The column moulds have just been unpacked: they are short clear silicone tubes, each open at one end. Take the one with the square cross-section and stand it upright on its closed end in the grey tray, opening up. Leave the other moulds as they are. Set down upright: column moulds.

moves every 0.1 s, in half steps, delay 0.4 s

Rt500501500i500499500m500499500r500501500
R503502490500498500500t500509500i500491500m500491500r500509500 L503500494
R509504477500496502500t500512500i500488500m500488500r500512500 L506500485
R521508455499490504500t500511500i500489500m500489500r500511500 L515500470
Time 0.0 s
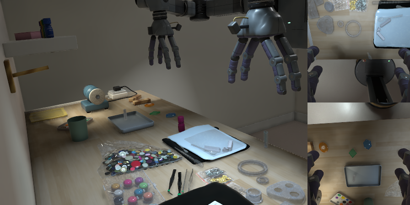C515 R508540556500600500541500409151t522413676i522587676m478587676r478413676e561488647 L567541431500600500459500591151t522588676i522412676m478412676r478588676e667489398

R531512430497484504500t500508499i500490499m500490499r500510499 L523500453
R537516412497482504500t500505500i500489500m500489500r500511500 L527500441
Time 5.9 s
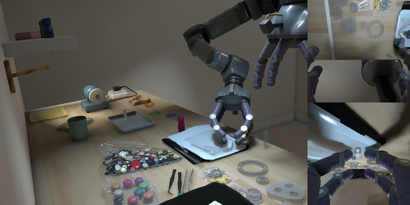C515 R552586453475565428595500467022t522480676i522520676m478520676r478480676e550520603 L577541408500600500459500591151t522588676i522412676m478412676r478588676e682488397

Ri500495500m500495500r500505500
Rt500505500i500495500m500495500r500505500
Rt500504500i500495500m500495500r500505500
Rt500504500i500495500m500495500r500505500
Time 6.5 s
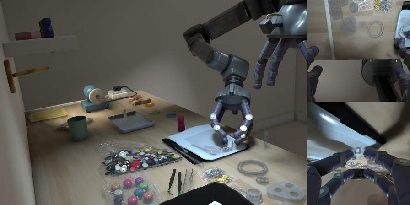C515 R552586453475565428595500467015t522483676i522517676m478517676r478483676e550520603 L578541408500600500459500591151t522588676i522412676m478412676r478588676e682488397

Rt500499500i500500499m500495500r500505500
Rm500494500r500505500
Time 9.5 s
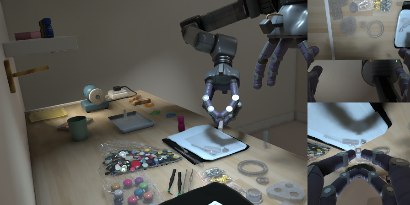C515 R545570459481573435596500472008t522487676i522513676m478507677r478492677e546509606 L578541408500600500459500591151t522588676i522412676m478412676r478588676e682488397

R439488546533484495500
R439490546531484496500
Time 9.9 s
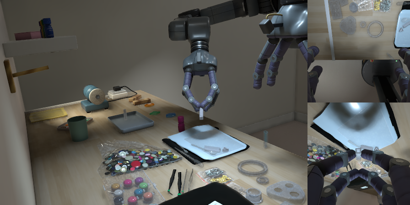C515 R530563471493589455599500485008t522487676i522513676m478507677r478492677e544499607 L578541408500600500459500591151t522588676i522412676m478412676r478588676e682488397

R441500546532486501500
R443504546532486501500
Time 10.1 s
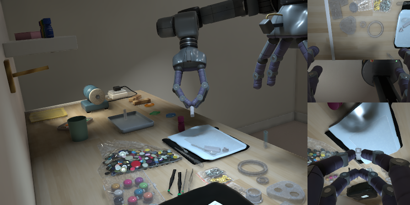C515 R525563475496593463599500490008t522487676i522513676m478507677r478492677e544498605 L578541408500600500459500591151t522588676i522412676m478412676r478588676e682488397

R442506548532486501500e496474459
R442506548532486503500
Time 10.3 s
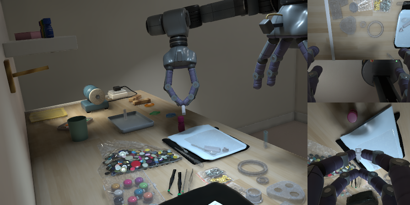C515 R517562483499597477600500497008t522487676i522513676m478507677r478492677e543495601 L577541408500600500459500591151t522588676i522412676m478412676r478588676e682488397

R442508548534486505500
R444512550534486505500
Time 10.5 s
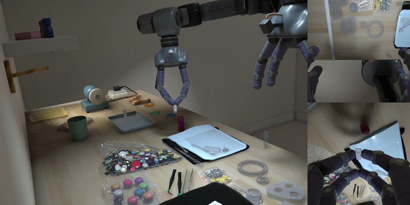C515 R510563488501599489600500502008t522487676i522513676m478507677r478492677e542493597 L578541408500600500459500591151t522588676i522412676m478412676r478588676e682488397

R442512550532486505500
R442514550531486507500
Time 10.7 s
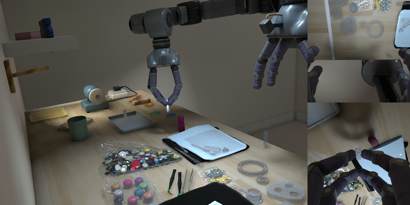C515 R505563493501600498600499506008t522487676i522513676m478507677r478492677e542491594 L577541408500600500459500591151t522588676i522412676m478412676r478588676e682488397

R444518550531486509500
R444524550531486509500
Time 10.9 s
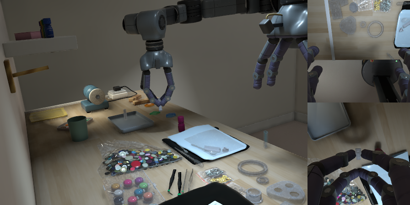C515 R499564499499599510599500512008t522487676i522513676m478507677r478492677e542489590 L578541408500600500459500591151t522588676i522412676m478412676r478588676e682488397

R444528552533486509500
R446534551531484511500
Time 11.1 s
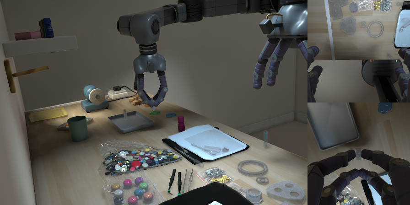C515 R492566505497598522599499517008t522487676i522513676m478507677r478492677e542488585 L577541408500600500459500591151t522588676i522412676m478412676r478588676e682488397

R448540549529486512500
R457544542523488509500
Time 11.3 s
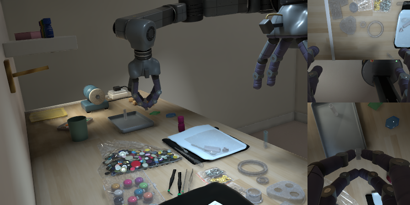C515 R484568512492593536597499523008t522487676i522513676m478507677r478492677e543488578 L578541408500600500459500591151t522588676i522412676m478412676r478588676e682488397

R467544530517490507500
R481534517511494506500
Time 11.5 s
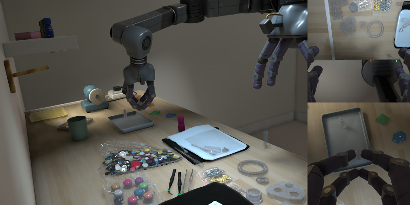C515 R480571517489589544596499527008t522487676i522513676m478507677r478492677e543488576 L578541408500600500459500591151t522588676i522412676m478412676r478588676e682488397

R493522509
R495512503502498502500
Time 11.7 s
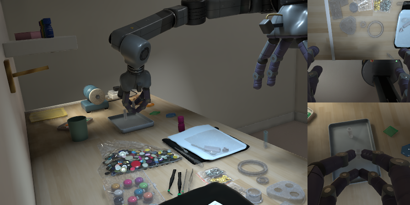C515 R474575523483584552595499532008t522487676i522513676m478507677r478492677e544490572 L577541408500600500459500591151t522588676i522412676m478412676r478588676e682488397

R498504502
hold
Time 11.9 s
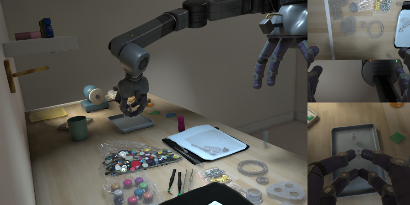C515 R471580526480580557594499535008t522487676i522513676m478507677r478492677e546493568 L577541408500600500459500591151t522588676i522412676m478412676r478588676e682488397

hold
R500504500
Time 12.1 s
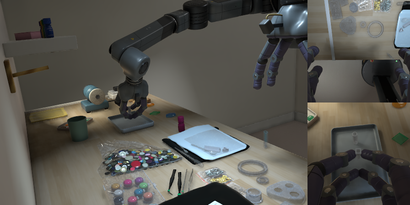C515 R470581526479579557594499535008t522487676i522513676m478507677r478492677e546494568 L577541408500600500459500591151t522588676i522412676m478412676r478588676e682488397

R500510500500500502500
R502516500502500502500
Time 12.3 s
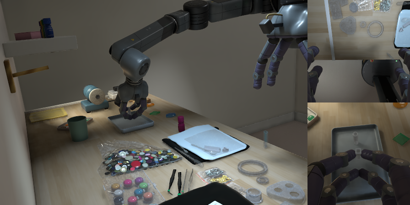C515 R470582526479579557593500536008t522487676i522513676m478507677r478492677e546494568 L577541408500600500459500591151t522588676i522412676m478412676r478588676e682488397

R502520498
R500518498502500500500
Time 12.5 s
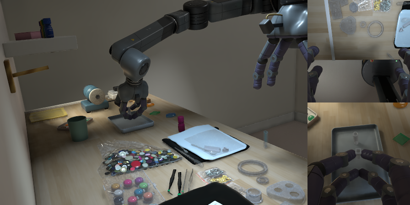C515 R470582526478579557593500536008t522487676i522513676m478507677r478492677e546494568 L577541408500600500459500591151t522588676i522412676m478412676r478588676e682488397

R500514500
R500510502
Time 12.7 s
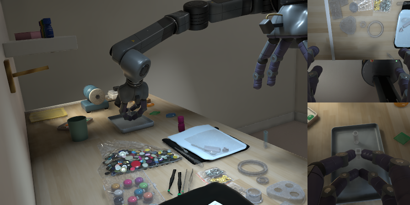C515 R470583526478579557593500536008t522487676i522513676m478507677r478492677e546495568 L578541408500600500459500591151t522588676i522412676m478412676r478588676e682488397

R498506502
hold
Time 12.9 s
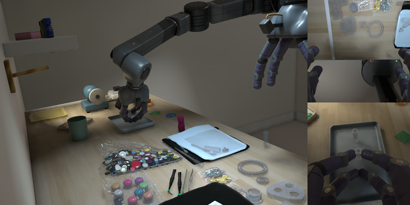C515 R470586526478578558593500536008t522487676i522513676m478507677r478492677e547497565 L577541408500600500459500591151t522588676i522412676m478412676r478588676e682488397

R500502500
hold
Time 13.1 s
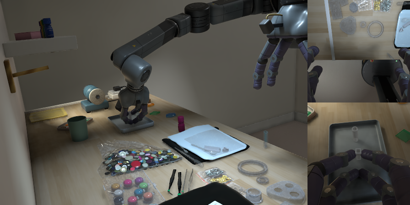C515 R470587526478578558593500536008t522487676i522513676m478507677r478492677e547497565 L577541408500600500459500591151t522588676i522412676m478412676r478588676e682488397

hold
Rt500503499i500495498m500494497r500506497
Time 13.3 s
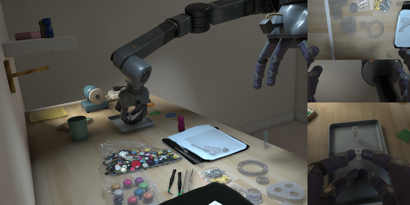C515 R470587526478578558593500536008t522487676i522513676m478507677r478492677e547498565 L578540408500600500459500591151t522588676i522412676m478412676r478588676e682488397

Rt500501499i500498499m500498499r500502499
Rt500499500i500501500m500501500r500499500
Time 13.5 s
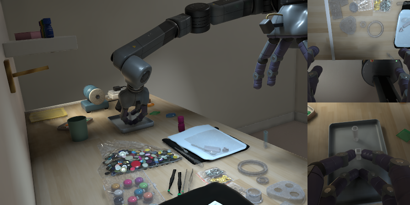C515 R470587526478578558593500536008t522487676i522513676m478507677r478492677e547498565 L578541408500600500459500591151t522588676i522412676m478412676r478588676e682488397

Rt500498500i500502500m500502500r500498500
Rt500497500i500503500m500503500r500497500
Rt500496500i500504500m500504500r500496500
Rt500492500i500508500m500513500r500488500
Rt500495500i500505500
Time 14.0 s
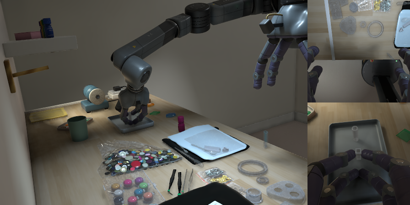C515 R470587526478578558593500536009t522486676i522514676m478508677r478491677e547498565 L578541408500600500459500591151t522588676i522412676m478412676r478588676e682488397

Rm500509499r500492499
hold
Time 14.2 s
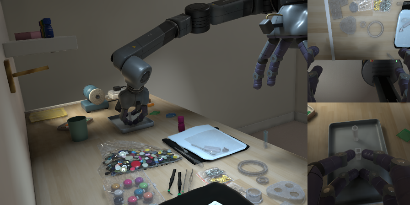C515 R470587526478578558593500536012t522484676i522515676m478509677r478490677e547498565 L577541408500600500459500591151t522588676i522412676m478412676r478588676e682488397

hold
hold
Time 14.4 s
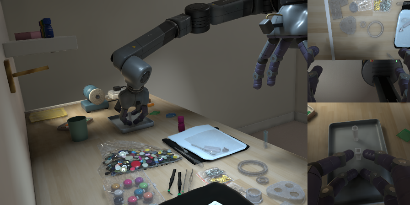C515 R470587526478578558593500536019t522481676i522518676m478513677r478486677e547498565 L577541408500600500459500591151t522588676i522412676m478412676r478588676e682488397

R503494496
R503488492
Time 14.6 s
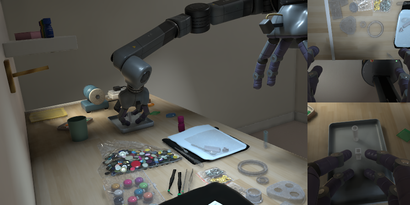C515 R470587526478578558593500536024t522478676i522521676m478521676r478480676e547498565 L578541408500600500459500591151t522588676i522412676m478412676r478588676e682488397

R504476486
R507466483
R509454477
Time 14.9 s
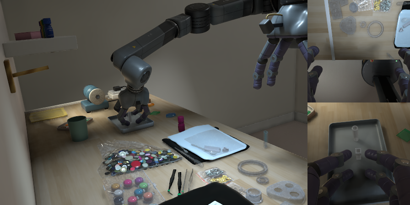C515 R470587526478578558593500536024t522478676i522521676m478522676r478479676e547498565 L577541408500600500459500591151t522588676i522412676m478412676r478588676e682488397

R512444475
R512438473
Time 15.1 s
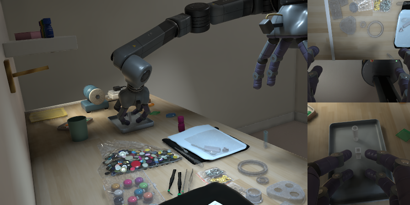C515 R470586525478578558593500536024t522478676i522521676m478522676r478479676e547496564 L577541408500600500459500591151t522588676i522412676m478412676r478588676e682488397

R512438475
R509442477
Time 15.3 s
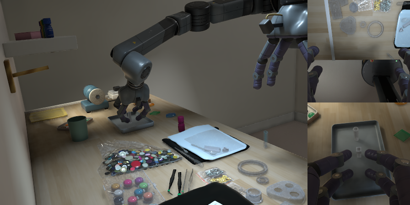C515 R471582524478578558593500536024t522478676i522521676m478522676r478479676e547495564 L577541408500600500459500591151t522588676i522412676m478412676r478588676e682488397

R507452481
R504466488
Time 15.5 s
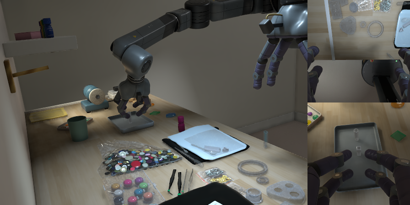C515 R472576521477578558593500536024t522478676i522521676m478522676r478479676e547492564 L577541408500600500459500591151t522588676i522412676m478412676r478588676e682488397

R503480494
R500490498
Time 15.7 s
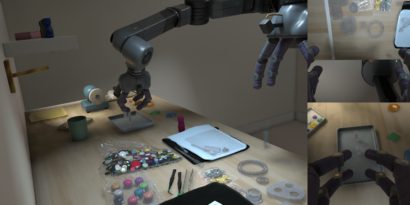C515 R473569518477578558593500536024t522478676i522521676m478522676r478479676e547489563 L578541408500600500459500591151t522588676i522412676m478412676r478588676e682488397

hold
R500500500
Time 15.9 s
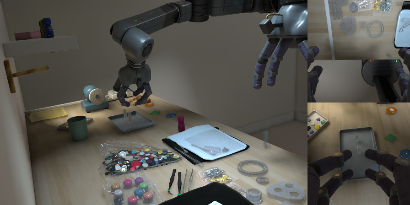C515 R474564516477578558593500536024t522478676i522521676m478522676r478479676e547486562 L578541408500600500459500591151t522588676i522412676m478412676r478588676e682488397

hold
hold
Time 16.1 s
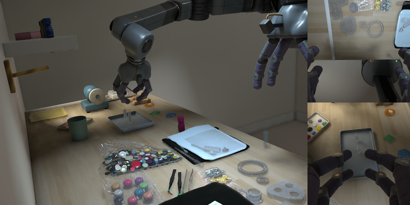C515 R474561515478578558593500536024t522478676i522521676m478522676r478479676e547485562 L578541408500600500459500591151t522588676i522412676m478412676r478588676e682488397

hold
hold
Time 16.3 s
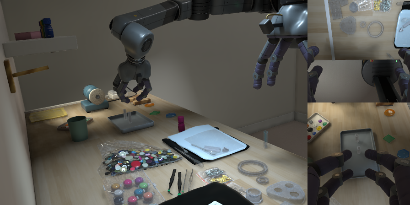C515 R474561515478578558593500536024t522478676i522521676m478522676r478479676e547485562 L577541408500600500459500591151t522588676i522412676m478412676r478588676e682488397

hold
hold
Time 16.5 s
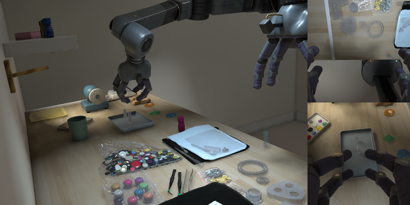C515 R474561515478578558593500536024t522478676i522521676m478522676r478479676e547485562 L577541408500600500459500591151t522588676i522412676m478412676r478588676e682488397

hold
hold
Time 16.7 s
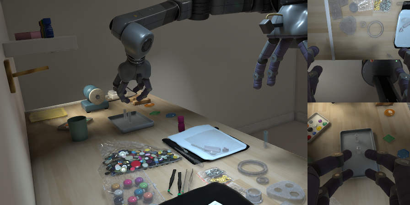C515 R474561515478578558593500536024t522478676i522521676m478522676r478479676e547485562 L577541408500600500459500591151t522588676i522412676m478412676r478588676e682488397

hold
hold
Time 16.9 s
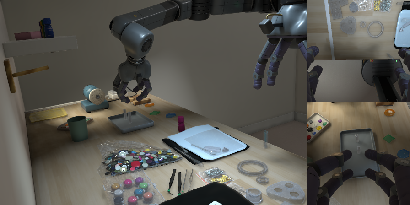C515 R474561515478578558593500536024t522478676i522521676m478522676r478479676e547485562 L577541408500600500459500591151t522588676i522412676m478412676r478588676e682488397

done
